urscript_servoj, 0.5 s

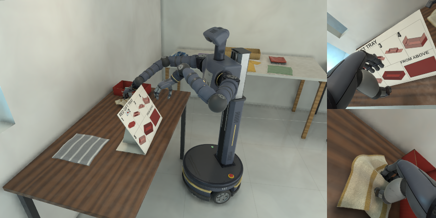R joints 82 42 -100 77 47 -67 87, 675 -326 803, 2 -2 -100, 79 -61 3, 19, tips 17 32 123, 21 65 124, 4 68 125, -13 65 122, -27 65 109. L joints 97 55 -73 128 70 -84 60, 479 157 1055, 10 -2 -99, -97 23 -11, 52, tips 15 -13 124, 21 -80 125, 4 -80 126, -13 -81 122, -27 -83 110. Torso joints 620. Base. Camera 753 1405 1703, -19 -85 -50, -97 22 -1
servoj([1.4293, 0.7284, -1.7407, 1.3425, 0.8158, -1.1754, 1.5258]) # right
rq_move(204) # right
set_thumb([0.017, 0.032, 0.123]) # right
set_index([0.021, 0.065, 0.124]) # right
set_middle([0.004, 0.068, 0.125]) # right
set_ring([-0.013, 0.065, 0.122]) # right
set_little([-0.027, 0.065, 0.109]) # right
servoj([1.6937, 0.9583, -1.2758, 2.2401, 1.2204, -1.4630, 1.0490]) # left
rq_move(117) # left
set_thumb([0.015, -0.013, 0.124]) # left
set_index([0.021, -0.080, 0.125]) # left
set_middle([0.004, -0.080, 0.126]) # left
set_ring([-0.013, -0.081, 0.122]) # left
set_little([-0.027, -0.083, 0.110]) # left
set_torso([0.620])
set_base([0.000, 0.000, 0.0000])

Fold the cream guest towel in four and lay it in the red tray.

servoj([1.4338, 0.7305, -1.7358, 1.3450, 0.8267, -1.1826, 1.5175]) # right
rq_move(246) # right
set_thumb([0.016, 0.039, 0.121]) # right
set_index([0.021, 0.063, 0.123]) # right
set_middle([0.004, 0.064, 0.124]) # right
set_ring([-0.013, 0.063, 0.121]) # right
set_little([-0.027, 0.064, 0.109]) # right
servoj([1.6937, 0.9574, -1.2761, 2.2390, 1.2202, -1.4630, 1.0486]) # left
rq_move(116) # left
set_base([0.000, 0.000, 0.0004])
